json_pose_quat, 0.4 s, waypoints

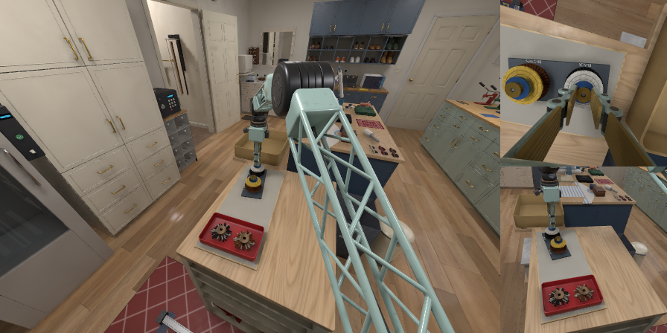R 888 524 129, 0 0 -100, 99 11 0, 29. Camera 61 243 719, 75 30 -59, 37 -93 0
{"arm": {"position": [0.888, 0.524, 0.129], "rotation": [0.002, 0.665, 0.746, 0.000], "gripper": 0.029}}

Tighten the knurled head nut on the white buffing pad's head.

{"arm": {"rotation": [0.001, 0.876, 0.483, 0.000], "gripper": 0.020}}
